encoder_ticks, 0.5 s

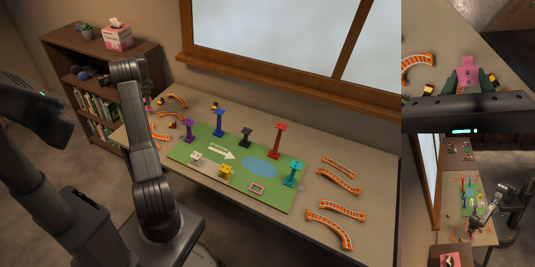R joints -49 62 42 0 75 -89, 571 481 898, 1 0 -100, 67 74 1, 40. Torso joints 437. Base. Camera -216 -359 1706, 61 39 -70, 52 -86 -2
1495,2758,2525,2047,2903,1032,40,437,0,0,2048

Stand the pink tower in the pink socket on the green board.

1535,2599,2683,2049,2905,1030,0,437,0,0,2048
